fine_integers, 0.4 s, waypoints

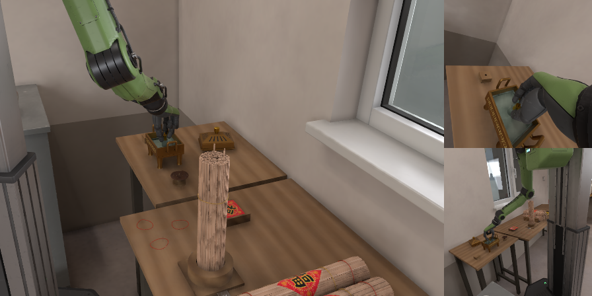R 352 -352 86, 6 2 -100, 92 -40 5, 15, tips 14 31 124, 24 62 126, 5 62 125, -10 42 59. Base. Camera -918 -569 691, 89 2 -45, 4 -100 4
35238,-35153,8564,26069,17149,995,1549,1427,3143,12446,2425,6221,12578,547,6163,12466,-1006,4170,5935,0,0,0

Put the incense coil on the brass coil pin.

34362,-35506,12271,25391,17595,1413,4938,1489,1096,12447,2404,8226,12579,620,8191,12541,-1006,4040,6614,1,0,-1
